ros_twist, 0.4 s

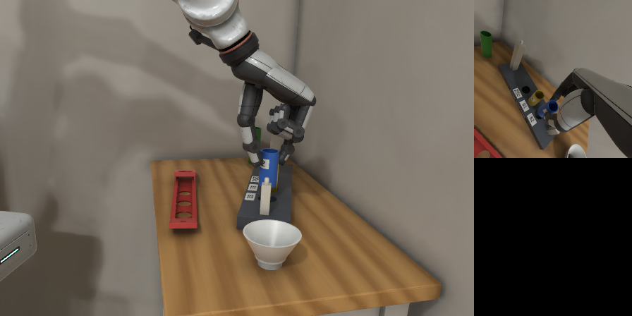R 576 307 111, -1 0 -100, 87 49 -1, 15, tips 21 41 176, 22 90 177, 9 64 89, -15 60 80, -31 59 73. Camera 597 -385 313, -11 95 -29, 99 13 4

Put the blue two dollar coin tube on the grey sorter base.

twist: {linear: {x: -0.001, y: -0.001, z: -0.028}, angular: {x: 0.00, y: 0.00, z: 0.00}}
gripper: {position: 0.000}
thumb: {thumb_x: 0.000, thumb_y: 0.000, thumb_z: 0.000}
index: {index_x: 0.000, index_y: 0.000, index_z: 0.000}
middle: {middle_x: 0.000, middle_y: 0.000, middle_z: 0.000}
ring: {ring_x: 0.000, ring_y: 0.000, ring_z: 0.000}
little: {little_x: 0.000, little_y: 0.000, little_z: 0.000}
